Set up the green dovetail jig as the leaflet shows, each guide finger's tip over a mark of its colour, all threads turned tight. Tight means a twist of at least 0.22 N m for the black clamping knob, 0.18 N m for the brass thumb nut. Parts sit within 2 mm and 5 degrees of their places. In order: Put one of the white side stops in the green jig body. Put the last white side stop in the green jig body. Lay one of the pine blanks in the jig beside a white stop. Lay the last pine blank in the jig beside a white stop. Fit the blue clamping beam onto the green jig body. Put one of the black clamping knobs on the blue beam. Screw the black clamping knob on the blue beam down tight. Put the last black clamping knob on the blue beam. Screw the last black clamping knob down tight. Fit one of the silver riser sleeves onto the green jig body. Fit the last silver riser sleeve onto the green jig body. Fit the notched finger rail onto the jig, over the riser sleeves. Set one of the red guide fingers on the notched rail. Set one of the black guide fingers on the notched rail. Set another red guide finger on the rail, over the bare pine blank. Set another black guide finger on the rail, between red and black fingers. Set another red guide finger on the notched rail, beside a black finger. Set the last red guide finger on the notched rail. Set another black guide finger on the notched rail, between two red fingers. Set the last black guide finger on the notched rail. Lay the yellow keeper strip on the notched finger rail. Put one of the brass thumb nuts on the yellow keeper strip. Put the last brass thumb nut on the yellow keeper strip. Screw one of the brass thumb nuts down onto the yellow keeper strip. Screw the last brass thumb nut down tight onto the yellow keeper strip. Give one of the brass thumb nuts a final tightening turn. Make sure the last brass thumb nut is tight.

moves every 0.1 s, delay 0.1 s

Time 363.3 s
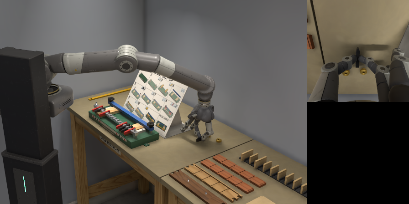C523 R563748721498600505440495580003t500485674i530606672m500511677r470602674e474643704

R497504499501510501500e500502493
R497507499501508501500e500503496
R498509499
R499509500500502500500
R500508500
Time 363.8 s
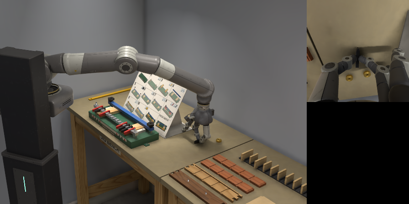C523 R562751720497600507453493588003t500485674i530606672m500511677r470602674e474643702

R500506500
R500503500
hold
hold
Rt500511495i500501499m500481491r500503498
Rt500500499i500501500m500499500r500501500
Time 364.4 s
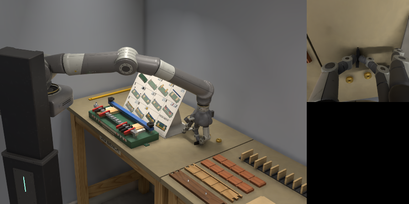C523 R562753720497600506454493588003t500485674i530606672m500512677r470601674e474645702

Rt500498500i500501500m500501500
Rt500497500m500502499
Rt500495501m500502499
Rt500495501i500501499m500503499
Rt500494502i500504497m500503500r500504498
